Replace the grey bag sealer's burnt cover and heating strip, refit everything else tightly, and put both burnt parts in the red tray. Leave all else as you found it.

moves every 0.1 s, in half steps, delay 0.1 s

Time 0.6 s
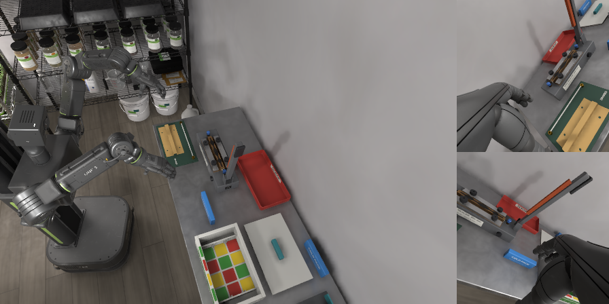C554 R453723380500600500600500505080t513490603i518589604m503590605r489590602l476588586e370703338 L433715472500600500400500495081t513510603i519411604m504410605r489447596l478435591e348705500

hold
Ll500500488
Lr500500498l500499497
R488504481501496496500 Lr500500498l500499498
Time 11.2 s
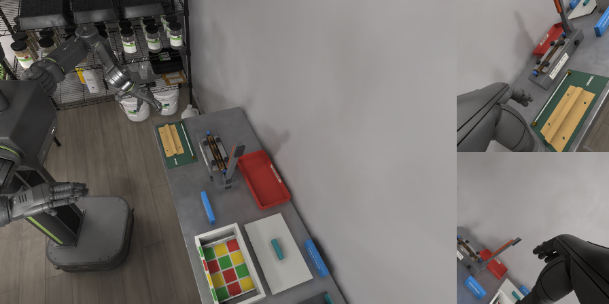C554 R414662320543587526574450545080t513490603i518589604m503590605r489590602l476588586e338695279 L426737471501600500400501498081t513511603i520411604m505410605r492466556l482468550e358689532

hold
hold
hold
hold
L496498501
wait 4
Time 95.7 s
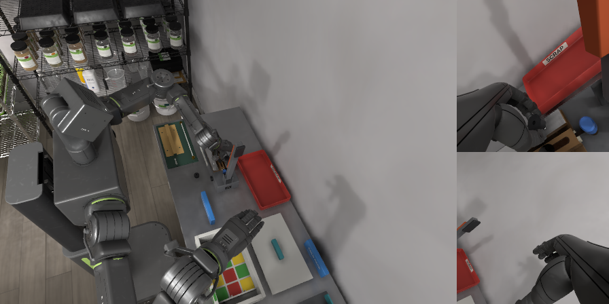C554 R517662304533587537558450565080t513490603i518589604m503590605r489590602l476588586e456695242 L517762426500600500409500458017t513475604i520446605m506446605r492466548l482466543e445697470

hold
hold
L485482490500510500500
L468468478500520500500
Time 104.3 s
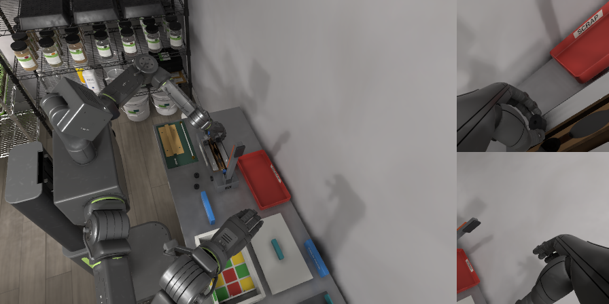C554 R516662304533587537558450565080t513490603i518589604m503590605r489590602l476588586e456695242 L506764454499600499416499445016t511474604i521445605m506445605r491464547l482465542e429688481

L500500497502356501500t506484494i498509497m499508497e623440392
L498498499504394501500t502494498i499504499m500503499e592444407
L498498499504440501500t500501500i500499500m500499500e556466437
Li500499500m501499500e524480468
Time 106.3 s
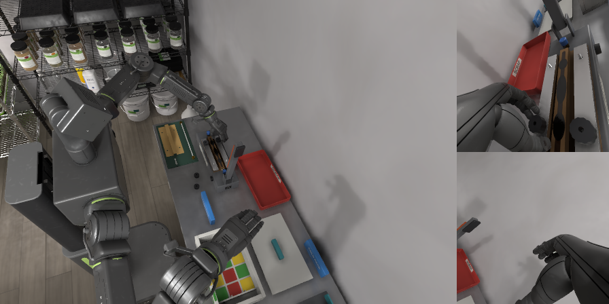C554 R516662304533587537558450565080t513490603i518589604m503590605r489590602l476588586e456695242 L506764454499600501416498555035t513487605i520439605m506439605r492466555l482467550e422690484

L500498497497644500500t500496499
L500496497497640497500t501495499i500503500m500503500
L498496496497598497500t501490500i500509500m500509500
Lt500495500i500504500m500503500
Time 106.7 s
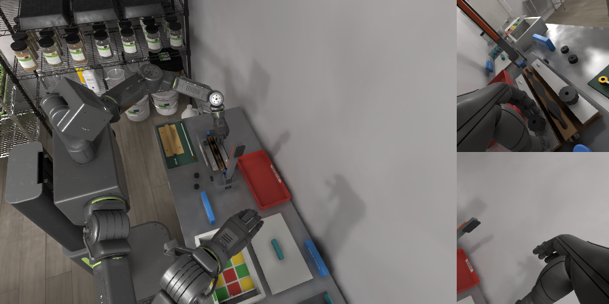C554 R516662304533587537558450565080t513490603i518589604m503590605r489590602l476588586e456695242 L507764455500600501478499597031t512484604i520440605m506440605r492466555l482467550e433699479

L497500500500516500500t500492499i500503499m500503499l500500499
L496500502t501485496i499507498m499506498r500500498l501500498
Lt502477492i499511497m499511496
Lt502479493r500500498l501500498
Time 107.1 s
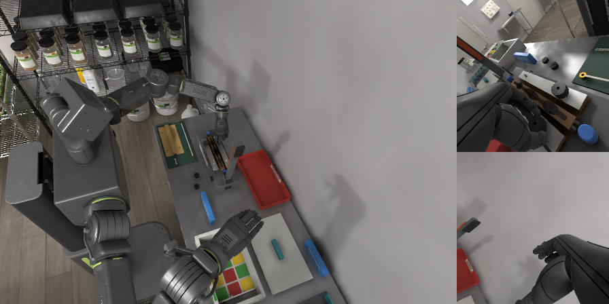C554 R516662304533587537558450565080t513490603i518589604m503590605r489590602l476588586e456695242 L507764454500600500500500600019t512477604i520445605m505445605r492466555l482467549e438701476

Lt503479493i498510497m500510496r500500498l501500498
Li498510497r500500498
L497498500500470500500t503482494i498508497m500508497r500500498l500500498e480488514
L497500500502422501500t503486496i499507498m500506498r500500498l500500498
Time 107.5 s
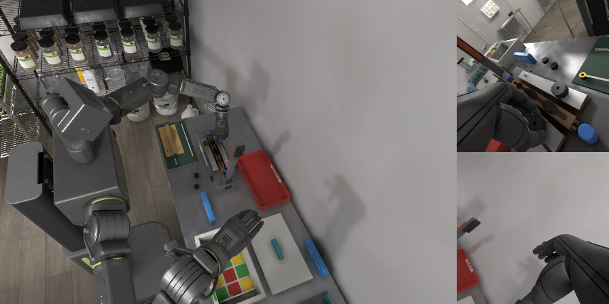C554 R516662304533587537558450565080t513490603i518589604m503590605r489590602l476588586e456695242 L507764454500600500499500600017t512476604i520447605m505446604r492466552l483467547e438701475

L496500502500380500500r500500498
Re501498498 L496498502501358498500r500500498l500499498e410454550
L494498500500364497500t502483495i499509498m499507498r500500498
L496498499498382496500t502482494i499510497m499509497r500499498
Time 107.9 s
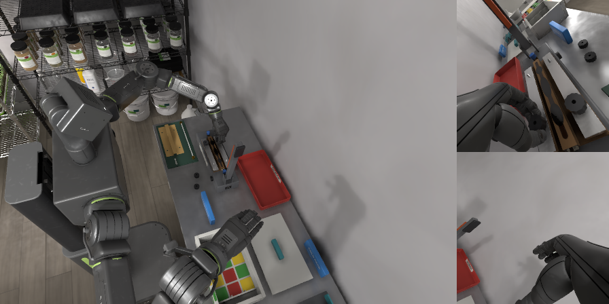C554 R516662304533587537558450565080t513490603i518589604m503590605r489590602l476588586e456695242 L507764455499600502439498579017t513476604i520446605m506446605r492466549l482467544e427697482

L496500499497402497500t502480493i498512496m499510496l500499499
L495500496497410497500t503480493e496460499
L495500496498410499500r499499499e493494502
L497500497498402499500l500499500
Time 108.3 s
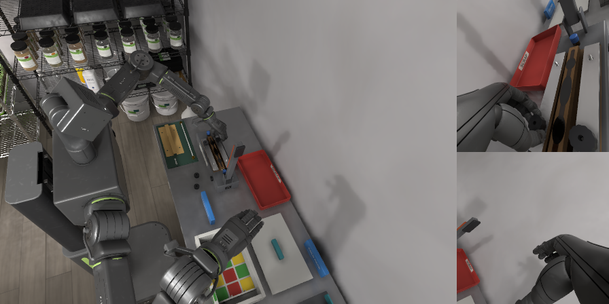C554 R517662304533587537558450565080t513490603i518589604m503590605r489590602l476588586e456694242 L506764454499600501405499531017t511475604i520446605m505446605r492465548l482466543e422686484

L497498500500392497500
L499498502501376498500
L499498502501362498500e562528474
L498500499501352498500e593506453
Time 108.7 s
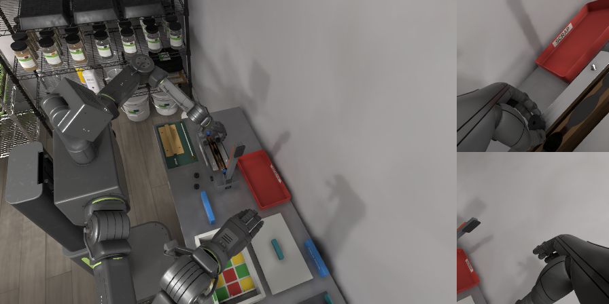C554 R516662304533587537558450565080t513490603i518589604m503590605r489590602l476588586e456695242 L506764454499600499405499469017t511475604i520446605m505445605r491465547l482465543e423690484

L498500499501350498500e615466430
L498500499502350501500e628438404
L497498500503364503500t503487496i499507498m500507497e620426392
L497498500504406501500t501497500i500502500m500502500e584442414
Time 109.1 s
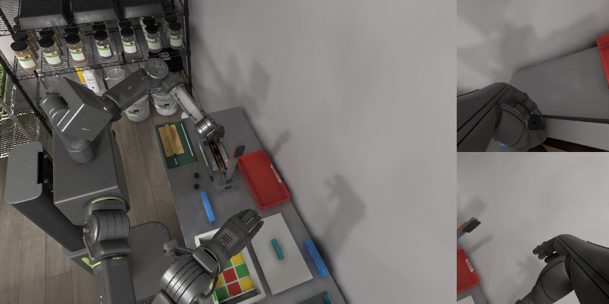C554 R516662304533587537558450565080t513490603i518589604m503590605r489590602l476588586e456695242 L507764454500600498461498408017t512475604i520446605m505446605r491464547l482465543e439687475

Lt500501500i500499500m500499500
Lt500501500i500499500m500499500e522480471
L494500500499512502500t500502500i500498500m500498500
L496500502499556502500t500502500i500498500m500498500
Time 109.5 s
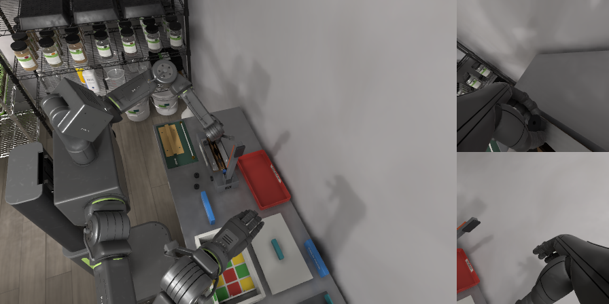C554 R516662304533587537558450565080t513490603i518589604m503590605r489590602l476588586e456695242 L507764454501600500490500400021t511477604i520444605m505443605r491464547l482465543e449679464

L497498500499602502500t501505500i500495500m500496500r500500501l500500501e442490553
L496500499499634502500r500501504l500500503e409528586
L494498498500646500500r500501503l500501503e382564602
L493498502500650497500r500501505l501502505e372574596
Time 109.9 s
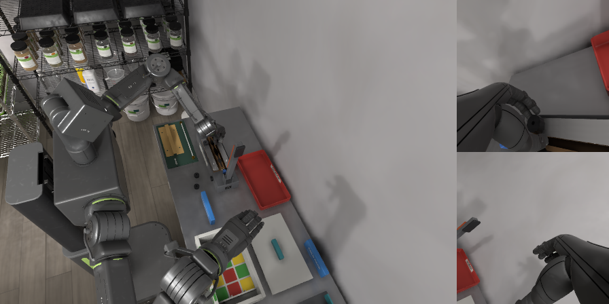C554 R517662303533587537558450565080t513490603i518589604m503590605r489590602l476588586e456695242 L507764453499600499438499421028t513481604i520440605m505440605r491465550l481465545e442678471

L494498508500646497500m501499500l501502503e389552569
L495500509500630497500t499503501r500501504
L498500506500614497500r500500502l500500501
L499500504500602497500t498503500l500500502
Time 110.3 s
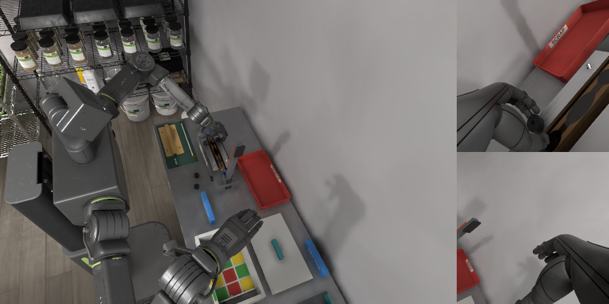C554 R516662304533587537558450565080t513490603i518589604m503590605r489590602l476588586e456695242 L506764454498600500400498491030t514481604i520439605m506439605r491466554l482467549e424687483

L500500506500594497500e496500502
L502500507498588496500
L502500507497586497500t497502500
L499500504498598499500
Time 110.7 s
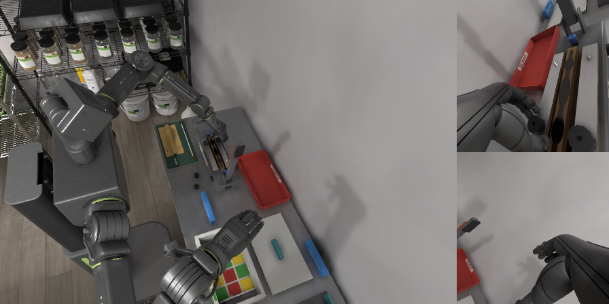C554 R517662304533587537558450565080t513490603i518589604m503590605r489590602l476588586e456695242 L506764454499600501410498544032t513484604i520439605m506439605r491466555l482467550e422686484

L499500502497620500500t499500500
L500498500497638500500t501499500e574558463
L500498497496648499500i500501500m500501500
L500496497497620497500t501494500i500507500m500506500
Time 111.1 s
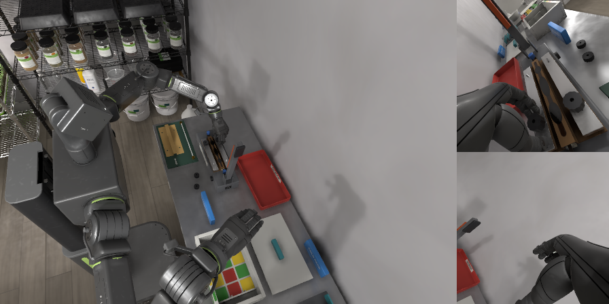C554 R516662304533587537558450565080t513490603i518589604m503590605r489590602l476588586e456695242 L506764455499600501458498591033t512484604i520439605m506439605r491466555l482467550e427697482

L498496496498574499500t501488500i500505500m500511500
L497498500500530500500i500506500m500505500
L496498502t500496500i500506500m500505500
Lt500496498i499503499m499503498l500500499
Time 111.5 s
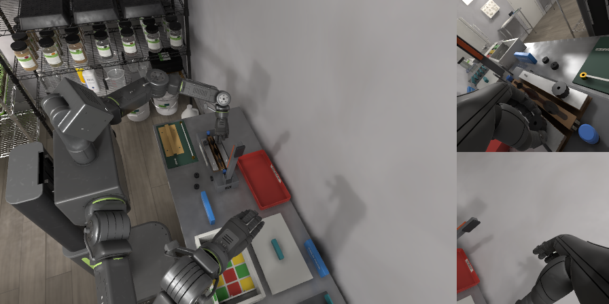C554 R517662304533587537558450565080t513490603i518589604m503590605r489590602l476588586e456695242 L507764454500600500500500600019t513477605i520445606m506445606r491466555l482467550e438701476

Lt501487496i499506498m499508497r500500498l500500498
Lt502480493i498508497m499510495l501500498
Lt502486496i499506498m500508497r500500498l501499498
L497498500500488500500t501485496i499507498m500509497r500500498l501499498
L497498500500446500500r500500498e461486527
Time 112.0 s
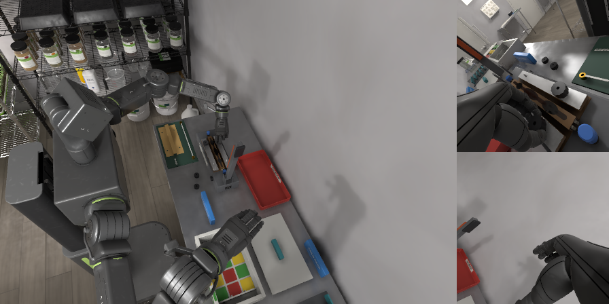C554 R516662304533587537558450565080t513490603i518589604m503590605r489590602l476588586e456695242 L507764454500600500500500600017t513476604i520447605m505446605r491466553l482467548e438701475

L497500500501400498500r500500498l500500498
L496498502501366498500e407462555
L496498502500358497500t501483495i498508498m500510496r500500498l500500498
L497498500497372497500t502481493i498509497m499512495r500500498e449432523
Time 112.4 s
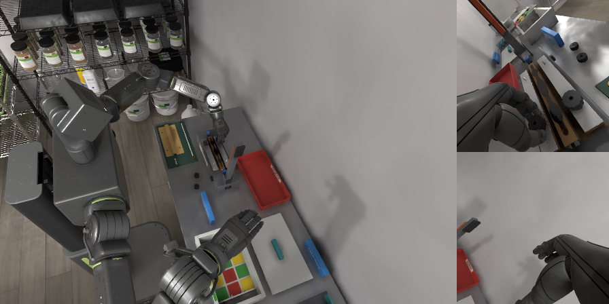C554 R516662304533587537558450565080t513490603i518589604m503590605r489590602l476588586e456695242 L507764454499600502447498585017t512476604i520447605m505446606r491466551l482466546e429698481

L497500500497392497500t502479492i498511496m499513494r500499498l500499498e478430508
L496500499497406497500r500499498e492446501
L494500498498408499500e489490504
L495500496498402499500r500499499l500499499e490526505
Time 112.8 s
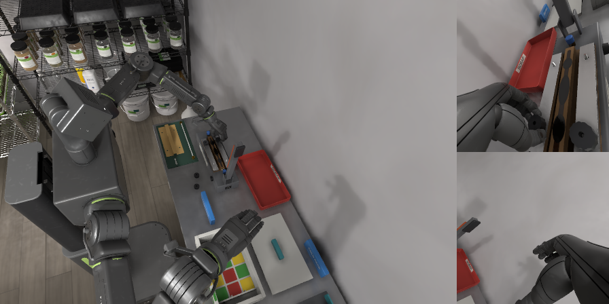C554 R517662303533587537558450565080t513490603i518589604m503590605r489590602l476588586e456694242 L506764454499600501407499537016t513475604i520447605m505446605r492465548l482465544e422687484

L497498500500394497500
L497498500500378497500
L497498500501364498500e555528478
L498498499501354498500e585506459
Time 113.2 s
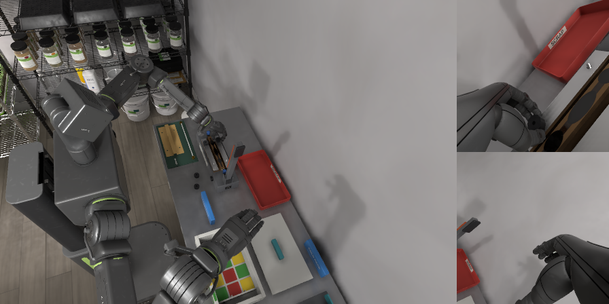C554 R516662304533587537558450565080t513490603i518589604m503590605r489590602l476588586e456695242 L506764454499600499403499475016t511474604i520447605m505445606r492465548l481464543e422691485

L498500499501350498500e612468435
L498500499503348500500e628438411
L497498500503354503500t503484495i498509498m500511496r500499499e631420388
L497496500503392503500t501494498i499503499m500504498r500500499e597430404
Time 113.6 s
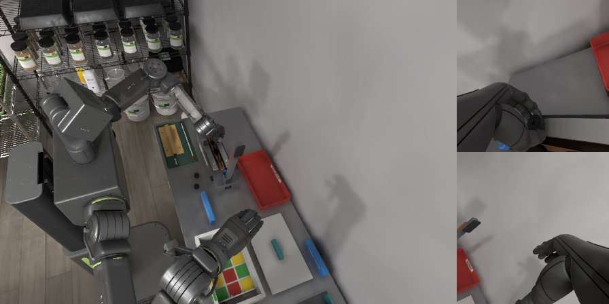C554 R516662304533587537558450565080t513490603i518589604m503590605r489590602l476588586e456695242 L507764454500600498455499411016t512475604i520447605m505445605r492464548l481464543e437689476

Lt500501500i500499500m500499500r500501500e557452436
L496498499502478501500t500501500m500499500r500500501
L494498500502500501500t500502500i500499500m500499500e513484482
L494500500500542500500t500502500i500498500m500499500
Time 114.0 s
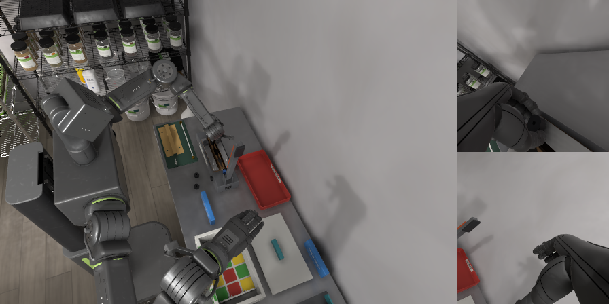C554 R517662304533587537558450565080t513490603i518589604m503590605r489590602l476588586e456695242 L507764454500600500490500401020t511476604i520445605m505443606r492465548l481464543e449679464

L496500502500588500500t500505500i500495500m500496500r500500501l500500501
L496500499499626502500t501505500i500494500m500496500l500502502e416516581
L496498499499644502500i500496500r500503503l501502505e384554603
L493498502500650500500r500502504l500501503e372576601
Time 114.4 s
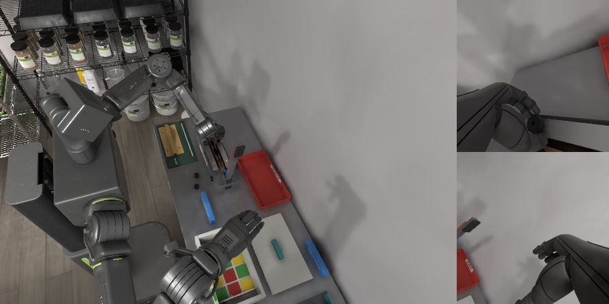C554 R517662303533587537558450564080t513490603i518589604m503590605r489590602l476588586e456695242 L507764453499600500444499417029t512481604i520439605m505439606r492465549l481466544e444677469

L495498506500648497500r500501503e380566579
L495500506500636497500t500502501r500500502l500500501
L496500505500620497500r500500502
L497500503498606499500l500500501
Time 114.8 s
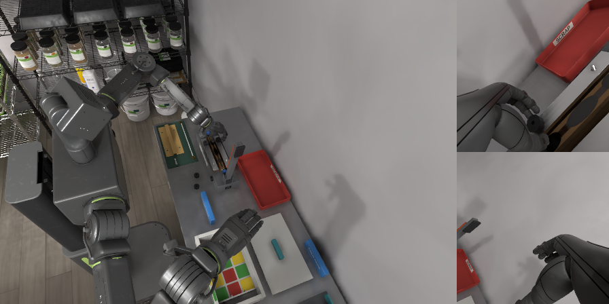C554 R516662304533587537558450565080t513490603i518589604m503590605r489590602l476588586e456695242 L506764454498600500401498486031t514482604i520439605m505439606r492466553l481466547e425687483

L500500506500594497500r500500502l500500501e493494502
L501500508498588496500t498502500l500500501
L501500508498586496500t498502500r500500502l501501502
L499500507498594499500t497501500
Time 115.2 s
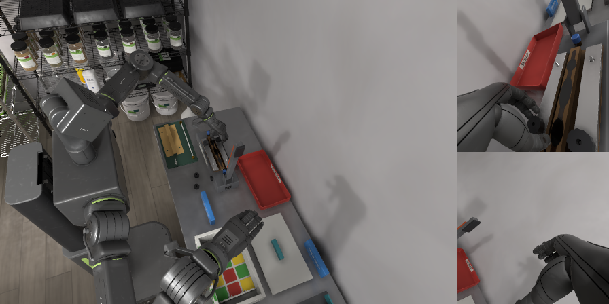C554 R517662303533587537558450565080t513490603i518589604m503590605r489590602l476588586e456695242 L506764454499600501408498540031t514483605i520439605m505439606r492467555l481466549e422686484

L500500503497614500500
L500498500497634500500t499500500e563560469
L500498497496646499500t501499500
L500496497496632499500t501494500i500505500m501505500
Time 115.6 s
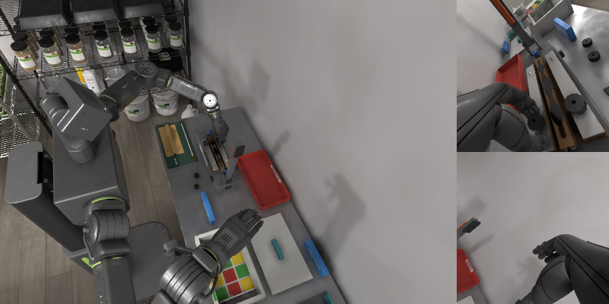C554 R516662304533587537558450565080t513490603i518589604m503590605r489590602l476588586e456695242 L506764455499600502452498588032t512483605i520439605m505439606r492467556l482467550e426697483

L498496496496588499500t501489500i500510500m501506500
Lt500494500i500505500m500506500
Lt500495500i500506500m500506500
L496500502t500496499i499503499m500502499
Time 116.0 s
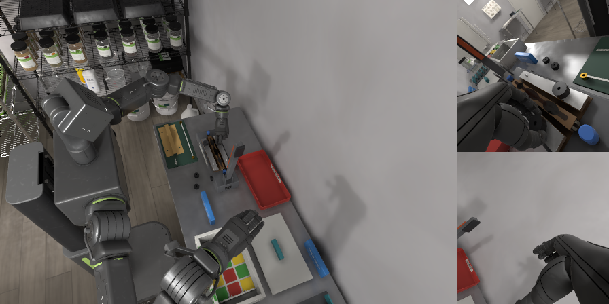C554 R517662304533587537558450565080t513490603i518589604m503590605r489590602l476588586e456695242 L507764454500600499499501600020t512477605i520445606m505444606r492467556l482467550e438701476

Lt501487496i499506498m500505497r500500498l500500499
Lt502482494i498508497m499507496l500500498
Lr500500497l501500498
L497498500501496498500m500508497l501500498
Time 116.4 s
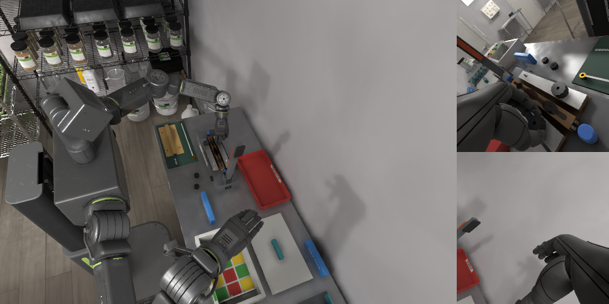C554 R516662304533587537558450565080t513490603i518589604m503590605r489590602l476588586e456695242 L507764454500600499500501600017t512475604i520446605m505445605r492467554l482467549e438701475

L497498500503460500500i499509497r500500498l501500498e472486521
L497498500503414500500r500500498l500500498
L497498500500374500500e411464553
L496498502500356497500t503481494m499509497r500500498l500500498
